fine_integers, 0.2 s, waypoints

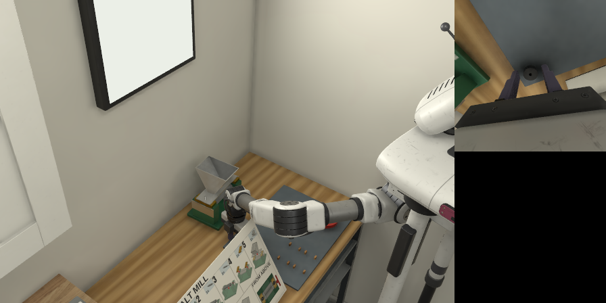R 674 265 30, 0 -1 -100, -100 -5 0, 46. Base. Camera -269 1091 1432, 61 -50 -62, -63 -78 1
67397,26523,2970,22658,-21644,39,4621,0,0,0

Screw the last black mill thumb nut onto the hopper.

67393,26525,2992,22673,-21689,57,621,-44,43,2
